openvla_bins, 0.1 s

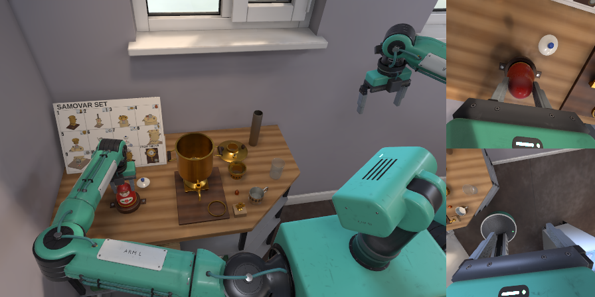R 488 -135 903, 13 71 69, 98 -21 3, 110. L -371 150 1079, -6 70 71, 97 -12 21, 51. Base. Camera 1786, 5 -71 -71

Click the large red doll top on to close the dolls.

128 128 128 128 128 128 255 128 126 126 128 128 128 96 128 128 128
